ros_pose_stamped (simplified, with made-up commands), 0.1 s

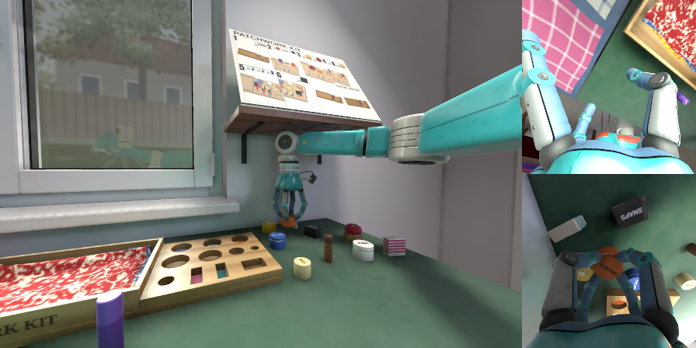R 526 -430 845, 0 0 -100, -51 86 1, 35, tips 0 -24 122, 23 0 123, 0 25 123, -25 0 123. L 441 250 968, 0 1 -100, 88 -47 0, 67, tips 0 40 124, 96 0 109, 0 -40 123, -96 0 109. Base. Head -36 2. Camera 152 -53 986, 81 -59 -4, -59 -81 0
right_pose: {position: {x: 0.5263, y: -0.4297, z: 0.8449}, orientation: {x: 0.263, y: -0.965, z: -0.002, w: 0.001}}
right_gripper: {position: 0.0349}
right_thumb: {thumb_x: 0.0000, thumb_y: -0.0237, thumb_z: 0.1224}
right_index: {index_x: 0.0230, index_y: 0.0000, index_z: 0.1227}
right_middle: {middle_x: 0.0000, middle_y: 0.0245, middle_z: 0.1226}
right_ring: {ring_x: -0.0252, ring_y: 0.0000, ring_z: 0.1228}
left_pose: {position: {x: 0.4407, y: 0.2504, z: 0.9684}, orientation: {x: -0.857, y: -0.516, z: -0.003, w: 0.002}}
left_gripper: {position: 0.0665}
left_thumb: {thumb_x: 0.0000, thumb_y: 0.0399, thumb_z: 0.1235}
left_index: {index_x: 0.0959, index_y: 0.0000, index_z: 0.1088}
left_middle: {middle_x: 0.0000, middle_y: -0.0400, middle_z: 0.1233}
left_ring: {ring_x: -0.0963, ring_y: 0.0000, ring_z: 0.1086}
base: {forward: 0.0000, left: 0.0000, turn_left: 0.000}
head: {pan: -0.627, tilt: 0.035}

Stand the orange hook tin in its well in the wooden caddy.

right_pose: {position: {x: 0.5307, y: -0.4060, z: 0.8446}, orientation: {x: 0.263, y: -0.965, z: -0.003, w: 0.001}}
right_gripper: {position: 0.0201}
right_thumb: {thumb_x: 0.0000, thumb_y: -0.0032, thumb_z: 0.1117}
right_index: {index_x: -0.0079, index_y: 0.0000, index_z: 0.1047}
right_middle: {middle_x: 0.0000, middle_y: -0.0063, middle_z: 0.1046}
right_ring: {ring_x: 0.0057, ring_y: 0.0000, ring_z: 0.1049}
left_pose: {position: {x: 0.4407, y: 0.2505, z: 0.9685}, orientation: {x: -0.857, y: -0.516, z: -0.003, w: 0.002}}
left_gripper: {position: 0.0662}
left_thumb: {thumb_x: 0.0000, thumb_y: 0.0400, thumb_z: 0.1235}
left_index: {index_x: 0.0961, index_y: 0.0000, index_z: 0.1086}
left_middle: {middle_x: 0.0000, middle_y: -0.0401, middle_z: 0.1232}
left_ring: {ring_x: -0.0958, ring_y: 0.0000, ring_z: 0.1084}
